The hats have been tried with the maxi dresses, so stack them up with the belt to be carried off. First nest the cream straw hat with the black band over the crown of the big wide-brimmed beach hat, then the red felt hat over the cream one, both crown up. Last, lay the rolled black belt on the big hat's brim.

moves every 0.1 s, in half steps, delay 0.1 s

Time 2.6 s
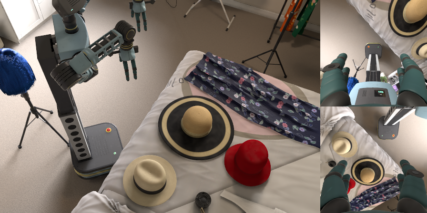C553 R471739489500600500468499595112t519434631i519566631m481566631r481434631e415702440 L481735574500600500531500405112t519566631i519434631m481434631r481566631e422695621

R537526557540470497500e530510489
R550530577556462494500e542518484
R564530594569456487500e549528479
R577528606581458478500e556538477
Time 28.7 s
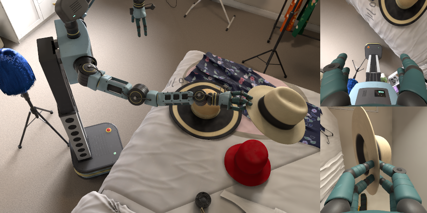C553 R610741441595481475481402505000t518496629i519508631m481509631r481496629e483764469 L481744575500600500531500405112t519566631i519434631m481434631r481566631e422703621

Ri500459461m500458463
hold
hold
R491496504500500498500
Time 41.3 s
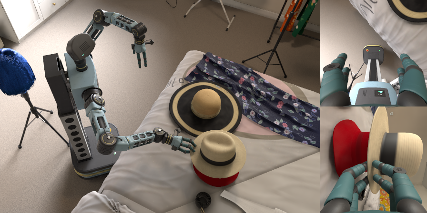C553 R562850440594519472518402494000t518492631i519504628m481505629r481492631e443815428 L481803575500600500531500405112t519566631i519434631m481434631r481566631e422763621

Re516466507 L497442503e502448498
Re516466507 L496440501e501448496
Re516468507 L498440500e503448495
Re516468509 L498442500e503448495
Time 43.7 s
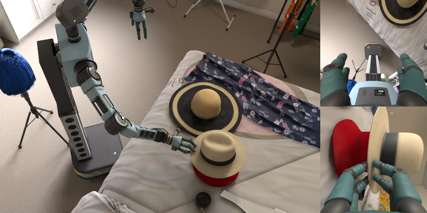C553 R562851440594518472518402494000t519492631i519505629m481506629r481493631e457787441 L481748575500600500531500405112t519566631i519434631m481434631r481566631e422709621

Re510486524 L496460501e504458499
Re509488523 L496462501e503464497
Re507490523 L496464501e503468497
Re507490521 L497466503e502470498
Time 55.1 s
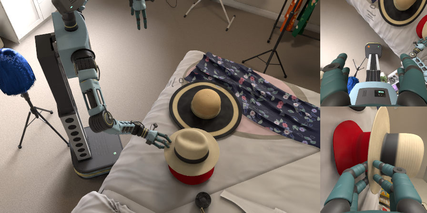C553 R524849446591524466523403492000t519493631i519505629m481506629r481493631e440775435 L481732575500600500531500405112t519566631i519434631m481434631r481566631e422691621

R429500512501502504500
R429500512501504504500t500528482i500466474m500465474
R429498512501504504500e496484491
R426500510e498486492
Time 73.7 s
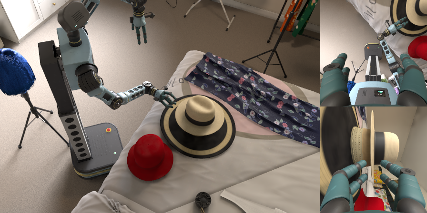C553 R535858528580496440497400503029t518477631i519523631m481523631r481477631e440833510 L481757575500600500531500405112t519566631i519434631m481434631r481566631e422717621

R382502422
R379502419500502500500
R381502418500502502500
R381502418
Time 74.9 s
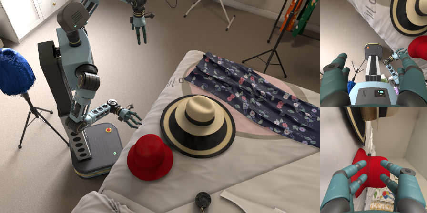C553 R479863488581501441501400499030t518477631i519523631m481523631r481477631e394829466 L481757575500600500531500405112t519566631i519434631m481434631r481566631e422717621

R443560419503502503500
R447562418503502503500
R450556425
R457548436503502503500
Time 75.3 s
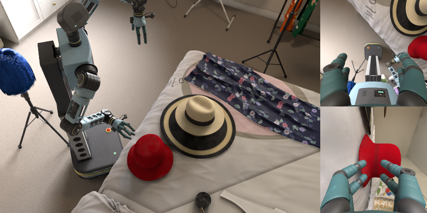C553 R469873474580503441502400498030t518477631i519523631m481523631r481477631e390823459 L481757575500600500531500405112t519566631i519434631m481434631r481566631e422717621

R472530457
hold
R495504495
hold
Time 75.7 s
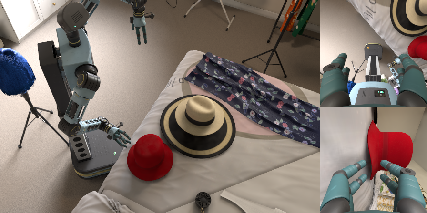C553 R464879465580505440504400497030t518477631i519523631m481523631r481477631e389821456 L481757574500600500531500405112t519566631i519434631m481434631r481566631e422717621

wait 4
R498498502
hold
hold
R510498492
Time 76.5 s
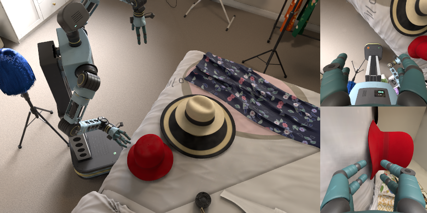C553 R464879465580505440504400497030t518477631i519523631m481523631r481477631e389821456 L481757575500600500531500405112t519566631i519434631m481434631r481566631e422717621

R525498482
R537498473
R540498470
R537496471
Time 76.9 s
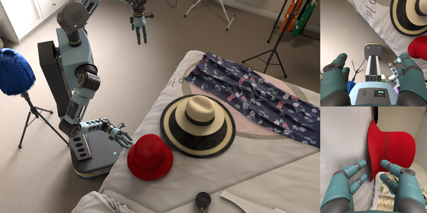C553 R467879463580505440504400497030t518477631i519523631m481523631r481477631e391821455 L481757575500600500531500405112t519566631i519434631m481434631r481566631e422717621

R533492474
R529488475
R528486479
R519488485
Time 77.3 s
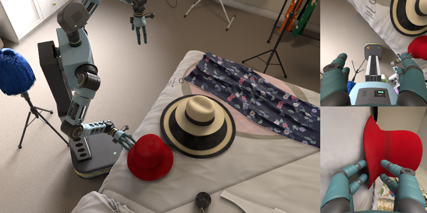C553 R474879458580505440504400497030t518477631i519523631m481523631r481477631e393821453 L481757575500600500531500405112t519566631i519434631m481434631r481566631e422717621

hold
R502498498
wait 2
Rt500504500i500495500m500495500r500504500
hold
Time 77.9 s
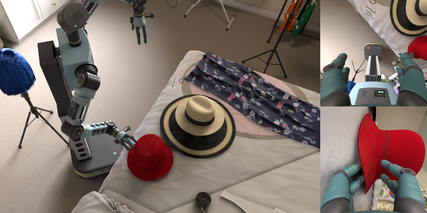C553 R476877456580506440504400496029t518477631i519523631m481523631r481477631e394820451 L481757575500600500531500405112t519566631i519434631m481434631r481566631e422717621

Rt500505500m500495500r500504500
Rt500505500i500495500m500495500r500504500
Rt500505500i500495500m500495500r500504500
Rt500505500m500495500r500504500
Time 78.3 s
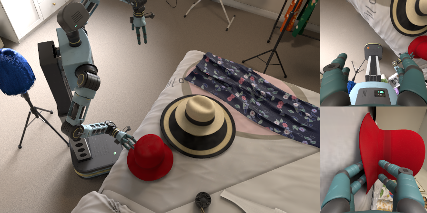C553 R476877456580505440504400497020t518482631i519518631m481518631r481481631e394820451 L481757575500600500531500405112t519566631i519434631m481434631r481566631e422717621

Rt500505500i500495500m500495500r500504500
Rt500505500i500495500m500495500r500504500
Rt500505500i500495500m500495500r500504500
Rt500499500i500495500m500499500r500504500
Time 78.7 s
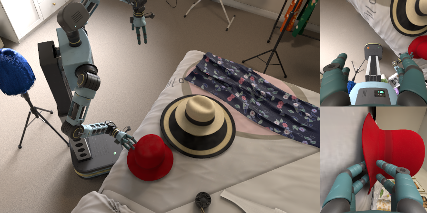C553 R476877456580505440504400497009t518487631i519512631m481513631r481486631e394820452 L481757575500600500531500405112t519566631i519434631m481434631r481566631e422717621

Rt500499499i500499500m500500499r500504500
Ri500501500r500504500
Rt500502499i500498499m500498499r500499500
Rt500513495i500482492m500482492r500515493
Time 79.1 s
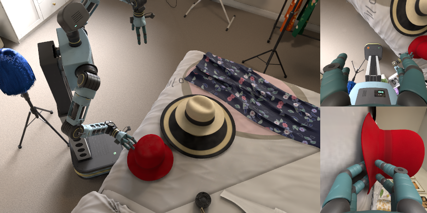C553 R477877456580505440504400497009t518486631i519511631m481512631r481490631e394820452 L481757574500600500531500405112t519566631i519434631m481434631r481566631e422717621

Rt500523488i500468479m500467480r500529481
Rt500530482i500461469m500461470r500537471
Ri500463470m500463471r500535472
Ri500464472m500464472r500534473
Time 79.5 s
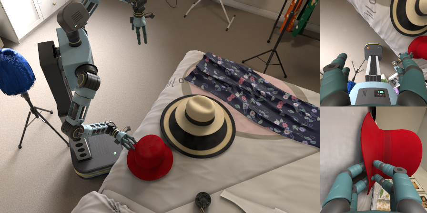C553 R477877456580505440504400497002t518488630i519506629m481507629r481494629e394820452 L481757575500600500531500405112t519566631i519434631m481434631r481566631e422717621

hold
hold
R500468498497498497500
R502434498494496491500
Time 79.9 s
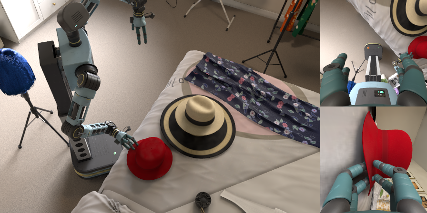C553 R477877456580505440504400497000t518490629i519506629m481507629r481495629e394820452 L481757575500600500531500405112t519566631i519434631m481434631r481566631e422717621

R503404495491496486500
R505392495490496482500t501522488i500466475m500467476r500529479
R509388494488494482500t501523486i500462469m500464472r500531476
R513388495488492482500i500461468m500464471
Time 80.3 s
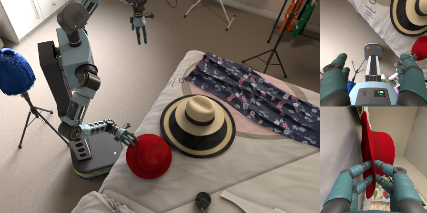C553 R478862455581496442497400502000t518493628i519508631m481507630r481496627e393815446 L481757574500600500531500405112t519566631i519434631m481434631r481566631e422717621

R519394494487486480500t500521488i500461467m500463470r500529477
R527402492491478479500t500520489m500462469r500529478
R533412491493468479500e536430441
R537420490494462481500i500460466m500461468e553420437
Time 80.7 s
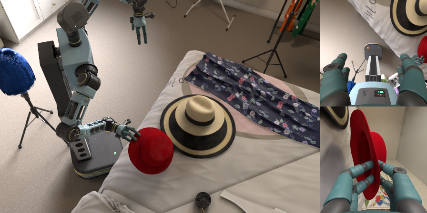C553 R482844454586485450487401506000t518494627i519508631m481508630r481497627e394806439 L481757574500600500531500405112t519566631i519434631m481434631r481566631e422717621

R533434493494464483500e601410430
R530450497499470486500e676404436
R526456498499474488500e730396458
R528458496497478488500t500519490i500460465m500461467r500528479
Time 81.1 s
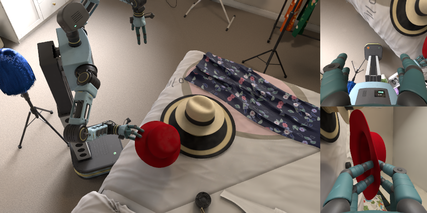C553 R488834453592477469477403503000t518494627i519508631m481508630r481497627e409791427 L481757574500600500531500405112t519566631i519434631m481434631r481566631e422717621

R530456495495478489500e685420520
R529450493495478487500e614432525 Le502498500
R526444488497478486500e562438519 Le502500500
R531436483496474484500 L492498502
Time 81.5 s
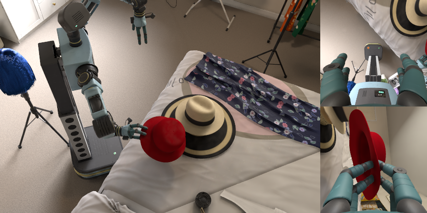C553 R493827453595472484472404501000t518494627i519508631m481508630r481497627e444775428 L482758575500600500531500405112t519566631i519434631m481434631r481566631e422717621

R539428481496466482500
R548426485496460480500t501518491i500459464m500460466r500528480e532426522
R553424488496458480500e514434517
R545430490496464482500e498444509
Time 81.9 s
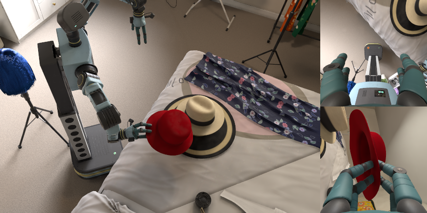C553 R500815451593463504463407496000t518494627i519508631m481508630r481497627e451763432 L481757574500600500531500405112t519566631i519434631m481434631r481566631e422717621

R533440491497470486500e491460504
R519460494500480490500e487478499
hold
R502492500
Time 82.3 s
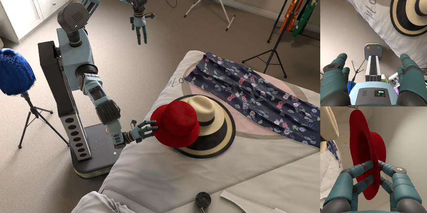C553 R506806450588457520458410490000t519494627i519508631m481508630r481497627e451754433 L481757575500600500531500405112t519566631i519434631m481434631r481566631e422717621

Rt500518491i500459463m500460465r500527481
hold
hold
hold
R494496501500500498500
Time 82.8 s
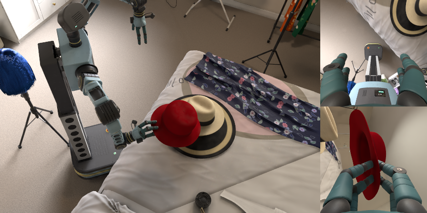C553 R507806449588457521458410490000t518494627i519508631m481508630r481497627e450754433 L481757575500600500531500405112t519566631i519434631m481434631r481566631e422718621

hold
Rt500517492m500460464r500527482
R497498503
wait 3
R503496505500502498500
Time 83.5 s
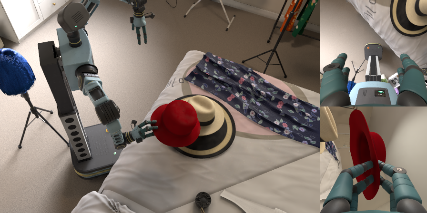C553 R506806450588456521458410490000t518494628i519508631m481508630r481497627e450754433 L481757575500600500531500405112t519566631i519434631m481434631r481566631e422718621

R532492515500510500500i500459462m500460463
R578482536500522502500
R625464564504530509500e485508489
R653436597510528516500e480510486
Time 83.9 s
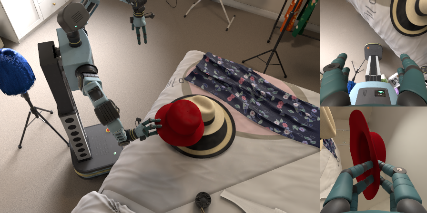C553 R514805453589457514457410493000t518494628i519508631m481508630r481497627e450754433 L481757574500600500531500405112t519566631i519434631m481434631r481566631e422718621

R651406626514514524500e478508486
R624382640514498524500t501517493i500459461m500460462r500526483e484506491
R584378635509484521500e487500495
R544402603505482513500e488498494
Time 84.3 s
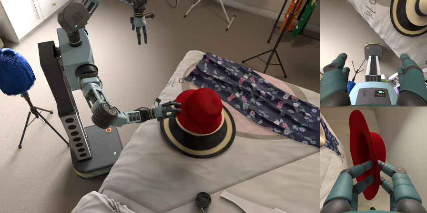C553 R539790472595467503468406490000t518493628i519508631m481508630r481497627e447757431 L481758575500600500531500405112t519566631i519434631m481434631r481566631e422717621

R516440560e496498499
R502474526500492502500e495498497
hold
hold
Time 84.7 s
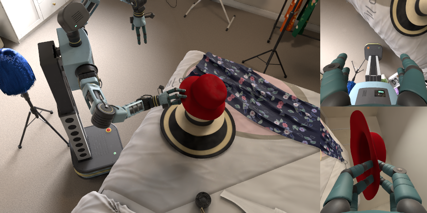C553 R543781483596472509473405486000t518493628i519508631m481508630r481496627e445756430 L481757575500600500531500405112t519566631i519434631m481434631r481566631e422717621

hold
R520504514495494505500
R543510527490490512500
R565516533487484517500m500459461r500525484
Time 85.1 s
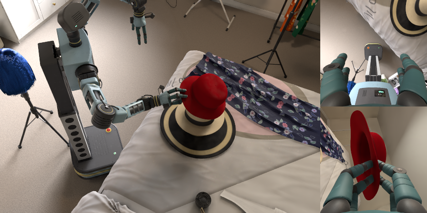C553 R545781484596474511475404487000t518493628i519508631m481508630r481496627e445757430 L481757575500600500531500405112t519566631i519434631m481434631r481566631e422717621

R573518531487482517500
R572518527489476517500
R566516522490470512500
R555512518494464508500t500516493i500459460
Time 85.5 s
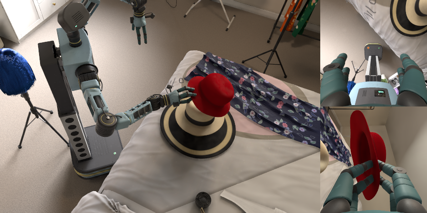C553 R558785489596485523487401492000t518493628i519508631m481508630r481496628e446773429 L481757574500600500531500405112t519566631i519434631m481434631r481566631e422717621

R544512515498460500500
R528514506501462494500
R516524488503470493500i500458459r500525485e488722618
R502538473506476490500e488700648
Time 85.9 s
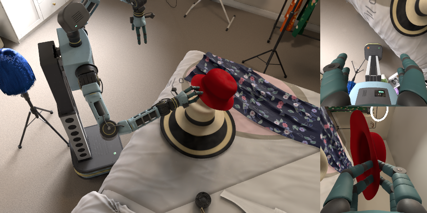C553 R565786493588485545488401490000t518493628i519508631m481508630r481496628e447795435 L481757575500600500531500405112t519566631i519434631m481434631r481566631e422717621

R488540474511474483500e498640644
R474536483517474474500e505598630
R466538485519476467500e506568609
R462542486521482467500e504548591
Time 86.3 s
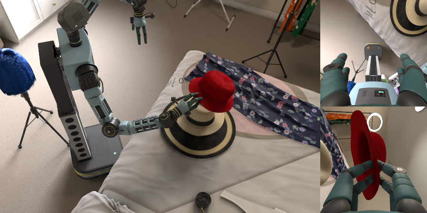C553 R564793488579475556482403483000t518493628i519507631m481507630r481496628e445823457 L481757575500600500531500405112t519566631i519434631m481434631r481566631e422717621

R460548488521488467500i500459459m500460460e503534579
R463550490520492469500e505524567
R465550491518494471500e508514556
R472540494515496476500
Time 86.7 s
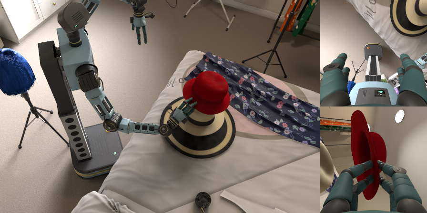C553 R557802485568455558467411470000t518493628i519507631m481507630r481496628e445830471 L481757575500600500531500405112t519566631i519434631m481434631r481566631e422717621

hold
hold
hold
Ri500458458m500460459r500525485
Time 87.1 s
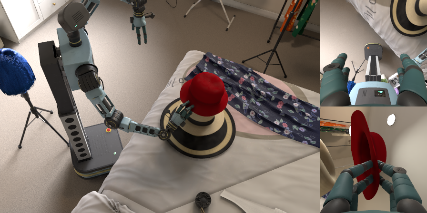C553 R555806485564447556460415465000t518493628i519507631m481507630r481496628e446831476 L481757575500600500531500405112t519566631i519434631m481434631r481566631e422717621

hold
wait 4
R496518501500500500500
R497542503t501515494r500524486
R497560503
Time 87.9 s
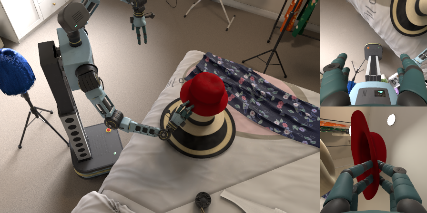C553 R555806484564447556460415465000t518493628i519507631m481507630r481496628e446831476 L481757575500600500531500405112t519566631i519434631m481434631r481566631e422717621

R498564502498500500500
R498564502498500502500i500458457
R496564501
R497564503498500502500
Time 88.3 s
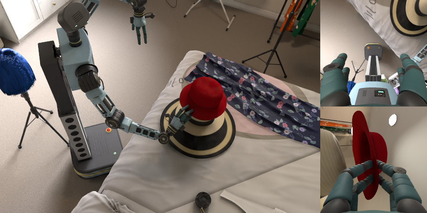C553 R555817485564448557461415466000t519493629i519507631m481507630r481496628e448830476 L481757575500600500531500405112t519566631i519434631m481434631r481566631e422717621

R495562503
R497556503495500505500
R496546501492500508500
R496540501489500513500
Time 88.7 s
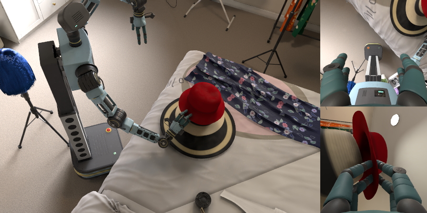C553 R555828485565450557462414467000t519493629i519507631m481507630r481496628e451829476 L481757575500600500531500405112t519566631i519434631m481434631r481566631e422717621

R496536501485500516500
R496534501484500518500
R496528501480500521500t500516493i500459456m500460458
R496524501478500528500
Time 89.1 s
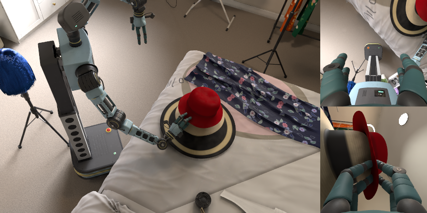C553 R555836485569460561470408474000t518493629i519507631m481507630r481495628e449829474 L481757574500600500531500405112t519566631i519434631m481434631r481566631e422717621

R496516501472500531500e458508470
R496514501471500535500e457504463
R496510501469500534500t501519491i500460458m500461460r500527483e463496455
R498508500472502531500i500461460m500462461r500528483
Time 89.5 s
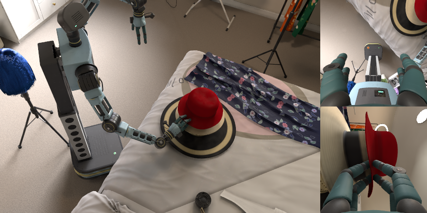C553 R555840485574482565487402488000t518490630i519505629m481505629r481494629e443830469 L481757574500600500531500405112t519566631i519434631m481434631r481566631e422717621

R496506501477500526500
R497504503t500521489i500462462m500463463r500530481
R497502503494500508500
Rt500523488i500463463m500464464r500532480
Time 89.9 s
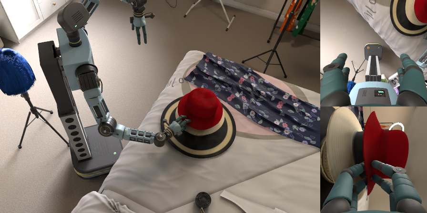C553 R555842485575504566503400502000t518489631i519504628m481504628r481492630e439828462 L481757575500600500531500405112t519566631i519434631m481434631r481566631e422717621

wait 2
R498498500
Rt501522488i500465466m500465467r500531480
Rt500511496i500480487m500480487r500516493
Rt500499500i500501500m500501500r500499500
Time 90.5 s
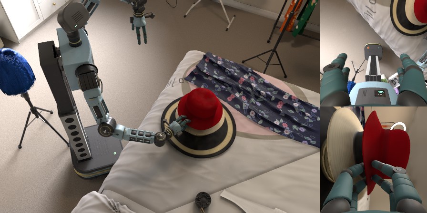C553 R555842485575505566504400503000t518489631i519504628m481504628r481492630e439828461 L481757575500600500531500405112t519566631i519434631m481434631r481566631e422717621

Rt500498500i500502500m500502500r500498500
Rt500496500i500504500m500504500r500496500
hold
hold
hold
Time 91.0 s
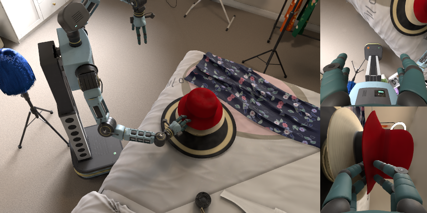C553 R555842485575505566504400503007t518484632i519508628m481508628r481488631e439828461 L481757575500600500531500405112t519566631i519434631m481434631r481566631e422717621

Rr500501499
Rt500501500
hold
hold
